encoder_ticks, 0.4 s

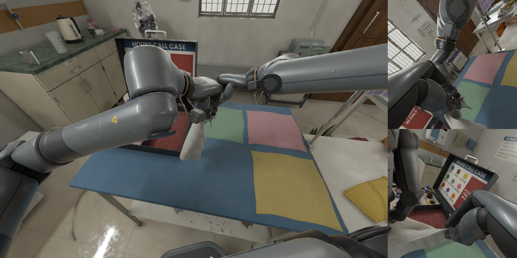R joints -16 132 19 128 127 -10 17, 535 -177 224, 12 38 -92, 89 37 27, 0, tips 15 36 124, 24 48 124, 6 48 125, -14 43 56. L joints 66 36 -48 132 49 -76 44, 437 -127 260, 19 -22 -96, -54 79 -29, 0, tips 16 -35 125, 24 -52 125, 6 -51 124, -14 -43 56. Torso joints 565. Base. Head -11 46. Camera 129 -16 521, 68 -14 -72, -20 -98 0
1871,3548,2265,3509,3491,1931,2243,0,15,36,124,24,48,124,6,48,125,-14,43,56,2797,2455,1498,3553,2609,1185,2551,0,16,-35,125,24,-52,125,6,-51,124,-14,-43,56,565,0,0,2048,1918,2569

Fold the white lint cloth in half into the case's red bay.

1726,3525,2498,3432,3546,1788,2101,0,18,56,118,23,41,121,6,40,121,-13,43,56,2763,2498,1546,3588,2673,1205,2498,0,18,-57,118,23,-40,121,6,-44,121,-13,-43,56,565,0,0,2048,1918,2569
